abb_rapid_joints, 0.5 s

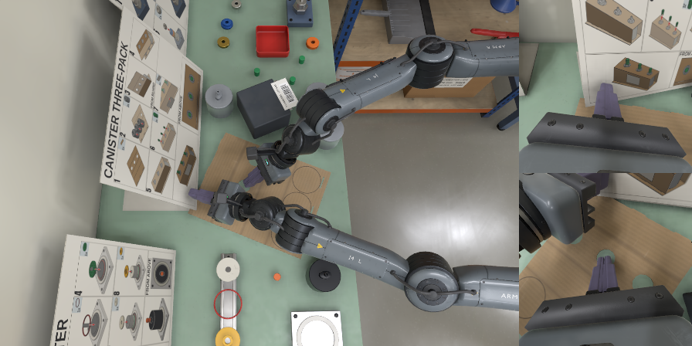R joints 81 1 -78 42 -53 -18 -91, 754 36 20, 52 29 -80, 49 -87 0, 0. L joints 69 6 -59 32 -13 -17 -121, 888 93 45, 89 -23 -40, -25 -97 0, 0. Torso joints 328. Base. Camera 722 328 954, 1 -32 -95, -99 -11 3
T_ROB_R: MoveAbsJ [81.4,1.5,-78.0,41.8,-53.2,-17.7,-90.7], vmax, fine, tool0;
T_ROB_R: g_MoveTo 0.0;
T_ROB_L: MoveAbsJ [69.1,6.0,-59.5,32.0,-13.4,-16.7,-120.9], vmax, fine, tool0;
T_ROB_L: g_MoveTo 0.0;
Set_torso [327.7];
Set_base [0.0,0.0,0.0];

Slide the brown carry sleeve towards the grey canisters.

T_ROB_R: MoveAbsJ [80.3,2.7,-78.1,44.1,-54.4,-18.6,-89.7], vmax, fine, tool0;
T_ROB_R: g_MoveTo 5.0;
T_ROB_L: MoveAbsJ [69.2,6.0,-59.4,32.0,-13.4,-16.7,-120.8], vmax, fine, tool0;
